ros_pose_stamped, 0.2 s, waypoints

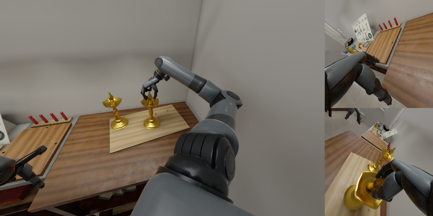R 406 -582 252, -1 -1 -100, 89 46 -1, 36, tips 17 20 124, 26 73 125, 6 73 125, -13 40 66. L 605 -18 159, 0 0 -100, -100 0 0, 96, tips 17 13 122, 29 -106 123, 6 -107 125, -18 -107 121. Base. Head -65 38. Camera 86 -79 620, 33 -72 -61, -91 -42 0
right_pose: {position: {x: 0.4058, y: -0.5819, z: 0.2523}, orientation: {x: -0.518, y: -0.855, z: 0.006, w: 0.001}}
right_gripper: {position: 0.0363}
right_thumb: {thumb_x: 0.0168, thumb_y: 0.0202, thumb_z: 0.1237}
right_index: {index_x: 0.0259, index_y: 0.0733, index_z: 0.1251}
right_middle: {middle_x: 0.0056, middle_y: 0.0727, middle_z: 0.1250}
right_ring: {ring_x: -0.0131, ring_y: 0.0404, ring_z: 0.0664}
left_pose: {position: {x: 0.6050, y: -0.0184, z: 0.1595}, orientation: {x: -0.707, y: 0.707, z: 0.000, w: 0.000}}
left_gripper: {position: 0.0960}
left_thumb: {thumb_x: 0.0169, thumb_y: 0.0126, thumb_z: 0.1220}
left_index: {index_x: 0.0291, index_y: -0.1060, index_z: 0.1235}
left_middle: {middle_x: 0.0056, middle_y: -0.1069, middle_z: 0.1246}
left_ring: {ring_x: -0.0180, ring_y: -0.1070, ring_z: 0.1210}
base: {forward: 0.0000, left: 0.0000, turn_left: 0.000}
head: {pan: -1.135, tilt: 0.658}

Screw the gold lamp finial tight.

right_pose: {position: {x: 0.4075, y: -0.5807, z: 0.2530}, orientation: {x: -0.304, y: -0.953, z: 0.000, w: 0.001}}
right_gripper: {position: 0.0256}
right_thumb: {thumb_x: 0.0168, thumb_y: 0.0247, thumb_z: 0.1237}
right_index: {index_x: 0.0250, index_y: 0.0671, index_z: 0.1251}
right_middle: {middle_x: 0.0056, middle_y: 0.0675, middle_z: 0.1250}
right_ring: {ring_x: -0.0132, ring_y: 0.0404, ring_z: 0.0665}
left_pose: {position: {x: 0.6055, y: -0.0181, z: 0.1601}, orientation: {x: -0.707, y: 0.707, z: 0.000, w: 0.000}}
base: {forward: -0.0001, left: -0.0001, turn_left: 0.000}
head: {pan: -1.127, tilt: 0.662}
